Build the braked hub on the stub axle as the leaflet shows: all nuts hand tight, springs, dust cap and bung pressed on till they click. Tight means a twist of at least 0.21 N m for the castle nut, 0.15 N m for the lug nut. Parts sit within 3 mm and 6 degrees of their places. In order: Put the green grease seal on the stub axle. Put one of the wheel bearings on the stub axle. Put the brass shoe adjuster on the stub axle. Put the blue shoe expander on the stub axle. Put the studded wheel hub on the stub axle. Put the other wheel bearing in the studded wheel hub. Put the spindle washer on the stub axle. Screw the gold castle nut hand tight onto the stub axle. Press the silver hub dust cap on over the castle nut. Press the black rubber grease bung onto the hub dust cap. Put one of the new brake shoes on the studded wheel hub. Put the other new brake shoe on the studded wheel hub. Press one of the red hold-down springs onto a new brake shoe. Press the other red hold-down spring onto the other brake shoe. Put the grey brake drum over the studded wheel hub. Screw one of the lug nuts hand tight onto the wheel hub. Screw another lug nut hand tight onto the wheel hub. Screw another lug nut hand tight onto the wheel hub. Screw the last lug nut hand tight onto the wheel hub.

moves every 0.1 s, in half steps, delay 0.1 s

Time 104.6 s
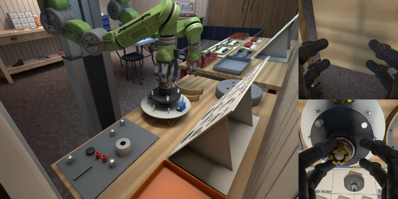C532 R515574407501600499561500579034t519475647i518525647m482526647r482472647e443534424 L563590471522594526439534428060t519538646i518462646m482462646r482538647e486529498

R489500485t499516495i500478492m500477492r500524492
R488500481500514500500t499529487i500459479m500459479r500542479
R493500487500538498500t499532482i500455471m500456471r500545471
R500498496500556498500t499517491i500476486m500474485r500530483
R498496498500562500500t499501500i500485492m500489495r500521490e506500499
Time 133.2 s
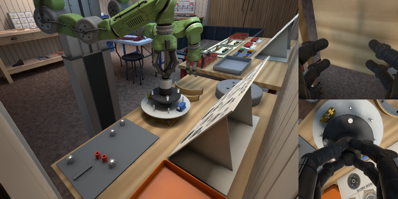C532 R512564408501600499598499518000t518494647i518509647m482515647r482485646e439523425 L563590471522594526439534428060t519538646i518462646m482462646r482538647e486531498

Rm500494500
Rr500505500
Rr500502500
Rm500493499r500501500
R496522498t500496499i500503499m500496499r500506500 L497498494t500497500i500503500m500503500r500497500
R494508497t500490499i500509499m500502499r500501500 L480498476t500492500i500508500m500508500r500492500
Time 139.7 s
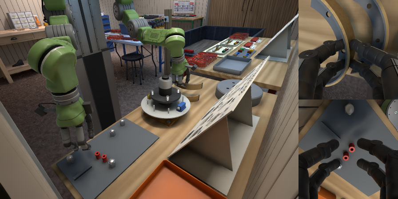C532 R444589338499600500489500599026t518479646i518521647m482522646r482478646e416527410 L538593440523594526438534429002t519509646i518491647m482491646r482509646e482531489

L461402450
L461400452
L459400452
L457406447
L452412441
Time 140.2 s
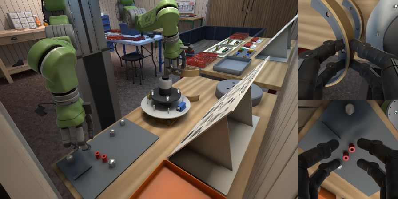C532 R444589338499600500489500599026t518479646i518521647m482522646r482478646e416527410 L529571428523594526438534429002t519509646i518491647m482491646r482509646e482518481

L445428432
L440444423
L434464417
L430480414
L428498414
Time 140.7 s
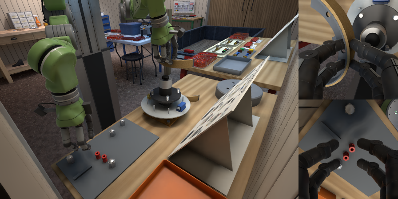C532 R444589338499600500489500599026t518479646i518521647m482522646r482478646e416527410 L514552408523594526439535429002t519509646i518491647m482491646r482509646e480504466

L430512416
L439540427
L452568441
L469594465
L486604484
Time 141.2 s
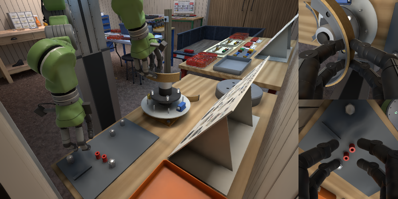C532 R444589337500600500489500599026t518479646i518521647m482522646r482478646e415527410 L498559387523593528439536429002t519509646i518491647m482491646r482509646e475505447

L496606500
L500592504
L501570506
L502548504
L502524504
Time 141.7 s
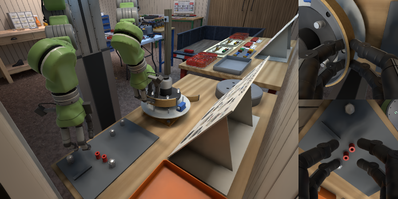C532 R444589338499600500489500599026t518479646i518521647m482522646r482478646e415527410 L496583385522594527439535429002t519509646i518491647m482491646r482509646e475518445

L500506502
L500498502498498500500
hold
L502498504498500500500
hold
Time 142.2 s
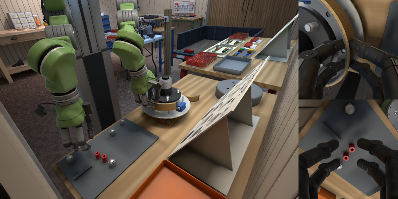C532 R444589338500600500489500599026t518479646i518521647m482522646r482478646e415527410 L496586385522594526439534428002t519509646i518491647m482491646r482509646e475520445

hold
hold
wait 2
L499498506
hold
hold
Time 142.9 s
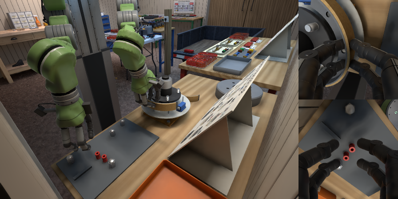C532 R444589338500600500489500599026t518479646i518521647m482522646r482478646e415527410 L497587385522594526439534429002t519509646i518491647m482491646r482509646e475520446

hold
L501498506
L503500508
L503502508
L502502504
L500506504
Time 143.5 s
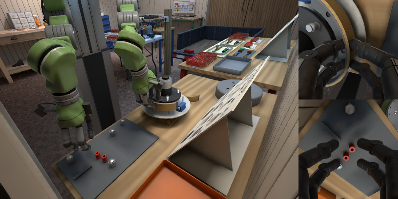C532 R444589338500600500489500599026t518479646i518521647m482522646r482478646e415527410 L497587386522594526439534429002t519509646i518491647m482491646r482509646e475521447

L500508502
L500512502
L498512502
L500514504
L500512504
